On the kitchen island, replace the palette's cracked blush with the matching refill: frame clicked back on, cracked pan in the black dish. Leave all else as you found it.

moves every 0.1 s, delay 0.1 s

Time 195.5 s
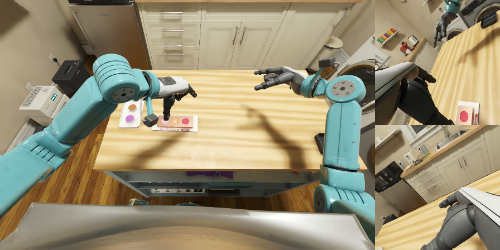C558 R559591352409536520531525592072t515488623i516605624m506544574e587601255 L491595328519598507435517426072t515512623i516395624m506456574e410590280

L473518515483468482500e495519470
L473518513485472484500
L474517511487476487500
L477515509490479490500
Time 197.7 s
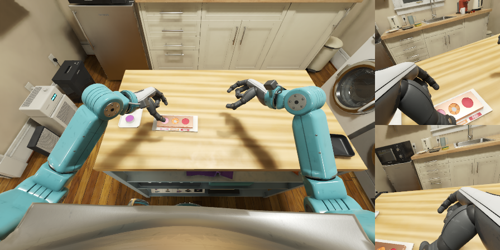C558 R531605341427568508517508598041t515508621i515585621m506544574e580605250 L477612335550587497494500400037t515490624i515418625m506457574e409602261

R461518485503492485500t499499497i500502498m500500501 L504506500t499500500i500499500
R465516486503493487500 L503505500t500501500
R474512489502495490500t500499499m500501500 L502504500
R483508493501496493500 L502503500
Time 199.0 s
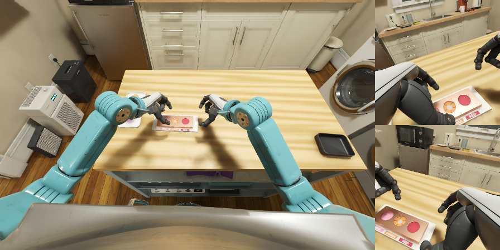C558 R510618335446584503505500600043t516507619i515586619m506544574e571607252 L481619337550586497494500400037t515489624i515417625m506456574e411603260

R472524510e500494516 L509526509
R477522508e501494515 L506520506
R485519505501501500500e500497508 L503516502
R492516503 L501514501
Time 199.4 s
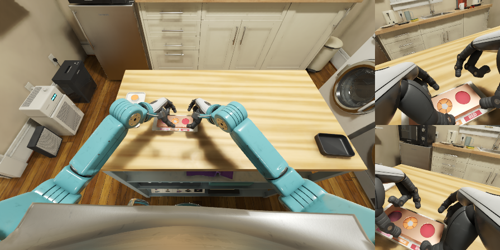C558 R498628339446584503505500600043t516507619i515586619m506544574e570605258 L484630340550587497494500400037t515489624i515417625m506456574e416605259

R497514501 L500513500
R499513500 L500511500
R500508500 L500507500
L500503500
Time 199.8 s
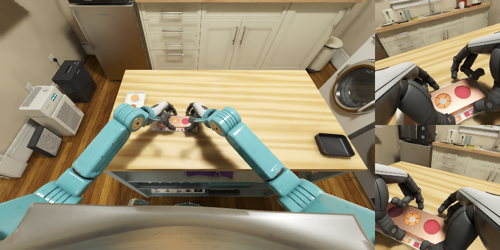C558 R497633339446584503506500600043t516507619i515586619m506544574e569605257 L484634340550586497494500400038t516490624i515417625m506456574e416605258

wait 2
L500501499t499499500
L500499499i500503500
Lt499500500i500505500
Li500505500
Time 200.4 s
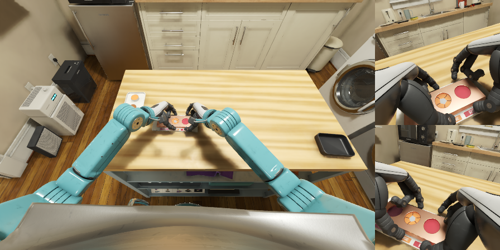C558 R498633339446584504506500600043t516507619i515586619m506544574e569605257 L484634340550587497494500400037t515490624i515418625m506456574e416605258

Li500505500
Lt500495500i500505500
Lt501481498i501517497m500500497
R500501500 Lt502468494i503528493
R500505500 Lt503465492i504532490m500500497
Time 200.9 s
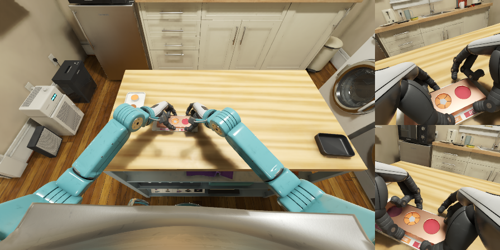C558 R498633339446584504506499600043t516507619i515586619m506544574e569605257 L484633340550587497494500400033t515488624i515423625m506456574e416605258

R500509500 Lt503464491i505534489m500500497
R500511500 Li504534489m500500497
R500511499t499500500 Lm500500497
R500511499 L501498500m500500497
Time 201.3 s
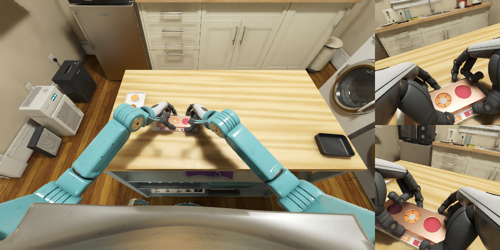C558 R497635339445583504506500600043t518507618i515586619m506544574e569606257 L484634340550587497495500400031t515486624i516423625m506456569e416605258

R500510499t496500500 L500497501
Rt494500500 L500496501m500500497
Rt493500500 L500495501
Rt492500500 L500494501500500500500m500500497
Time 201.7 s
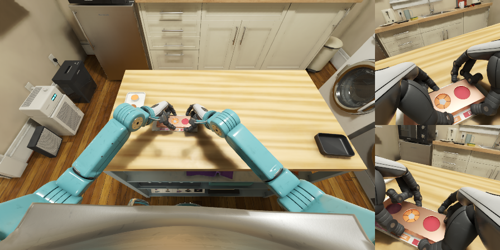C558 R497636339445583503506500600043t520507618i515586619m506544574e569606257 L484633340550587497494500400031t514487624i514424625m506456566e416605259

Rt491500500 L499497501
Rt491500500 L499498501
R501507499t490500501 Lm500499499
R501498499t489500501 L500499501
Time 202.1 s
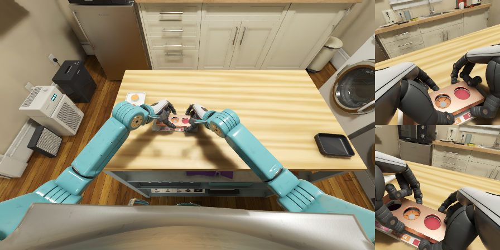C558 R497635339445583503506500600043t519507618i515586619m506544574e569606257 L484631340550587497494500400032t515487625i514424625m506456563e416605259

R503486499
R512472499t491500500 L500498500
R521463499t501500500 L500498500
R524468499t506500500 L500496500
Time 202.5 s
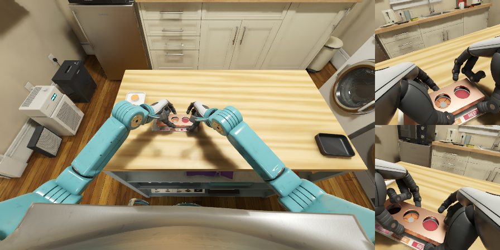C558 R501627339446584504506500600042t508508619i515586619m506544574e573605258 L484630340550587497494500400032t515487625i514424625m506455563e416605259

R520479500 L500493500
R512490500 L500491500t502465491
L500491500
hold
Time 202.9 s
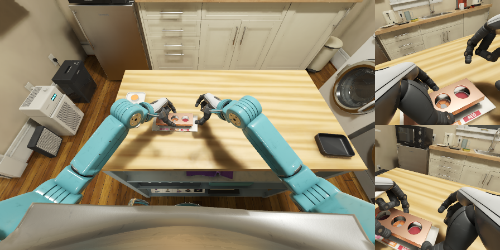C558 R507620338446584504506499600042t514508619i515586619m506544574e577603258 L484628340550587497494500400032t515487625i514424625m506455563e416604260

hold
hold
Rt501504493i500495493 L499500491t500470493i505529492
Rt501505492 L499500481t500473495i505526494
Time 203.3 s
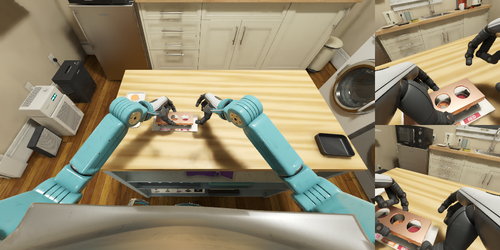C558 R508620338446584504506499600042t514508619i515586619m506544574e577603258 L484627339550587497494500400032t515487625i514424625m506455563e415604259

Rt501504492i500495492 L498500468t500476496i504524495
Rt501504494i501496494 L498500459t501478496i502522495
Rt500501500i500499500 L498502453t502479497i501520496
Rt500504500i500497500m500500498 L498504455t502480497
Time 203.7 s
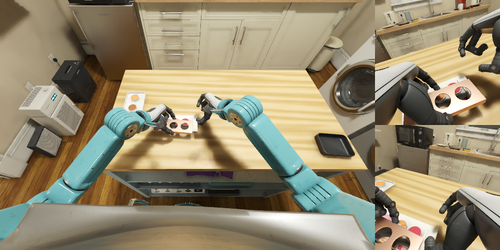C558 R508620338446584504506500600032t516514609i516579609m506544574e577603258 L483627325550587497495500400032t513487624i515423625m506455563e411606247

Rt500501499i500501500m500499500 L498512467t502481497i502519496
Rt500504498i500497498m500500499 L499520482i502518497
Rt501506497i501494497m500500497 L500520494t503482498
Rt500500498i500500498m500500501 L500515499t502486499i501513498
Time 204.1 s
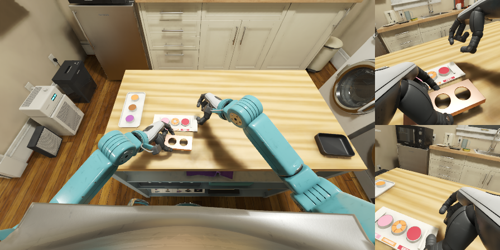C558 R508620338446584504506499600029t515517608i516577609m506544573e577603258 L483633313550587497494500400033t513487624i516423625m506455563e409606237

Rt500501498i500499498m500500501 L500508500t500495500i500505500
Rt500497500i500503500m500500502 Lt499500500i500499500
Rt500498500m500500501 Lt499501500i500499500
Lt499502500i500499500
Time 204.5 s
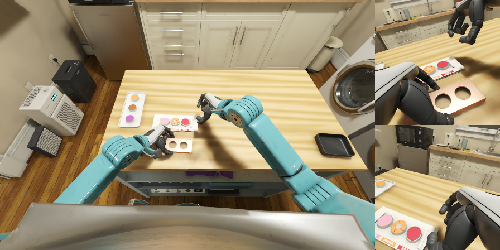C558 R508620338446584504506499600027t516518607i516576607m506544574e577603258 L483635313550587497494500400035t513488625i515421626m506455563e409606236

Lt500502500i500498500
Lt500505500i500494500m500500502
Lt501509500i500490500m500501506
Lt502507500i500492500
Lt502502500m500500506
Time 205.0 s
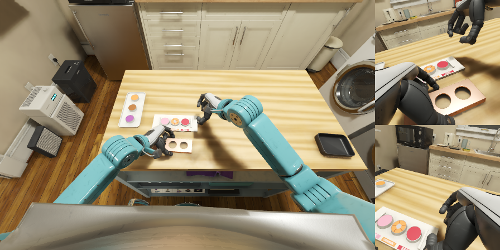C558 R508620338446584504506499600029t516516607i516577608m506543574e577603258 L483635313550587497494500400045t514495625i515413626m506456566e409606236

Li500499500m500500506
hold
Lm500500503
hold
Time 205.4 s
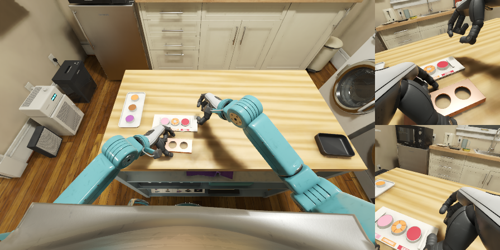C558 R508620338446584504506499600029t516516607i516577608m506543574e577603258 L483635313550587497494500400047t515496625i515411626m506456573e409606236

Lm500500501
hold
L500495500
L500487500
L496479505500498500500t500496500i500504500
L487474513500493500500t500490500i500510500e498499511
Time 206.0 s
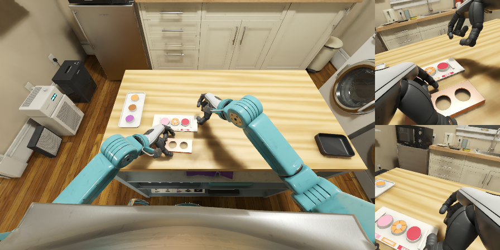C558 R508620338446584504506499600029t516516607i516577608m506543574e577603258 L482632314550587497495500400047t515496625i515411626m506456574e409606238

L478477524500487500500t500489500i500511500e499499512
L471486532500483499500t500501500i500499500
L467493536500481499500t500496499i500504499m500500499
L465496536501480500500t500501500i500503500m500500501
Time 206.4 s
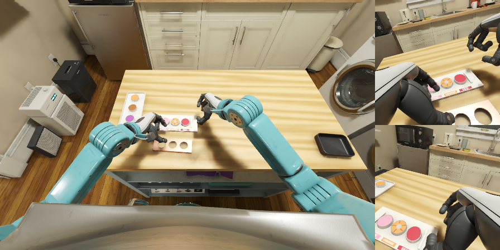C558 R508620338446584504506499600029t516516607i516577608m506543574e577603258 L473624325550586507514500401036t515488625i515418626m506456574e410606242

L465496536501480500500t500497500i500504500m500500501
L465496537500480500500t500499500i500501500m500500501
R497502500 L465497538500480500500t500492499i500507499m500500498
R492505500500500499500 L464497539501480500500t500499500i500501500m500500499
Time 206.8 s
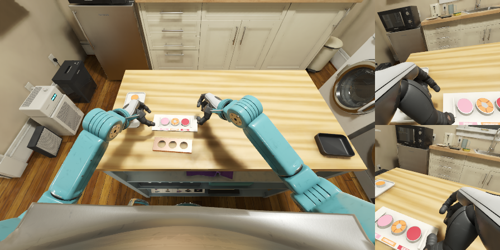C558 R508620338446584504506499600029t516516607i516577608m506543574e577603258 L458622341547586521541499409031t515486624i515423625m506456575e414607248

R484508500499500498500 L464498540501482499500t500497500i500503500
R477512501499500497500 L463500541501485500500t500501500i500497500m500500501
R472514501500499497500t500501500e483499510 L463503540500489500500
R471515501500500497500e487496514 L465506537500494500500
